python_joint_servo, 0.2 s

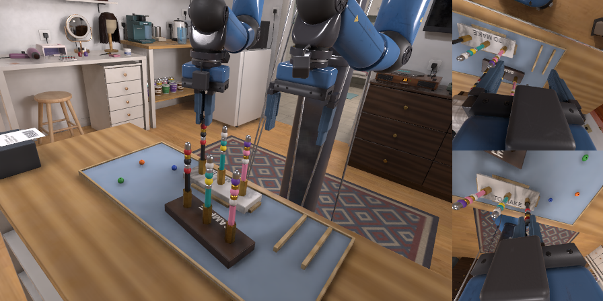R joints -23 6 99 0 -105 -4, 448 -64 179, 0 0 -100, 45 -89 0, 11. L joints -11 -1 113 0 -112 -163, 418 151 211, 0 0 -100, -11 99 0, 94. Torso joints 828. Base. Camera 892 354 404, -71 -55 -45, -64 77 7
right.servo_j([-0.399, 0.110, 1.731, -0.007, -1.836, -0.065])
right.gripper.move(0.011)
left.servo_j([-0.191, -0.017, 1.979, 0.001, -1.960, -2.837])
left.gripper.move(0.094)
torso.move(0.828)
base.move(0.000, 0.000, 0.000)

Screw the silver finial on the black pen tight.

right.servo_j([-0.395, 0.109, 1.732, 0.001, -1.833, 0.396])
right.gripper.move(0.008)
